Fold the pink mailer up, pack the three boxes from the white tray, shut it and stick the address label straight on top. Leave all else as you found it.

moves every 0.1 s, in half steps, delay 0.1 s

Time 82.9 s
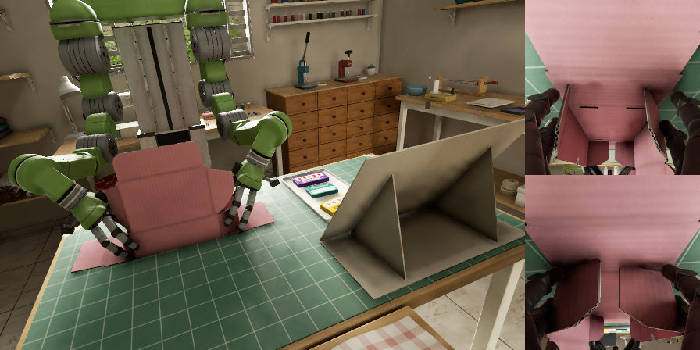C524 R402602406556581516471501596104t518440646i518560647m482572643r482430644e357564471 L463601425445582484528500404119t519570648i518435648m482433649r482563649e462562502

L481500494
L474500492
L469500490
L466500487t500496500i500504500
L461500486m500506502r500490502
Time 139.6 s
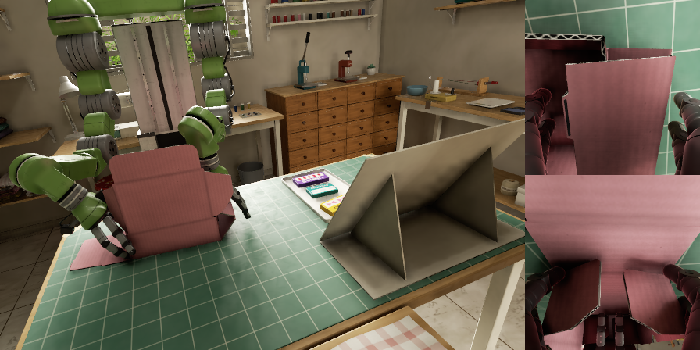C524 R401602406555582516471500596104t518442646i518562646m482581642r482407637e358565471 L456602419503600501597497523126t518574647i518426647m482426647r482574647e451556494

R502506506502508499500 L501530504
R500498506501514497500 Li500504502
R490494501t501504501 Li500505502m500504502
R476492494500504500500t500502500
R462494488 Li500506503m500505502
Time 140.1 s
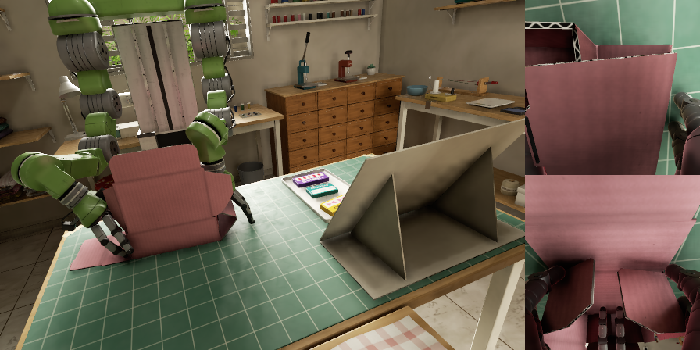C524 R400602407556582513477500597106t519443647i518564646m482580642r482407637e357566474 L458606419501600499598499522126t518574647i518423645m482423645r482574647e452557495

R455498488 Li500507503m500506502
R469498492
Li500508503
L499524504m500506503
Li500508503
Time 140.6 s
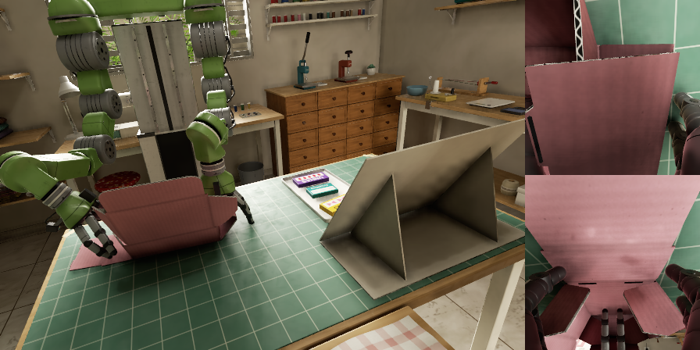C524 R392601405556582513478500597105t519443646i518564646m482579642r482408638e355565473 L458606419500600499598500521126t518574647i518424646m482425646r482574647e452557495

L500500500500500500500m500507503
Li500509504
L499502498
Li500500501m500500499
Li500499500m500499500
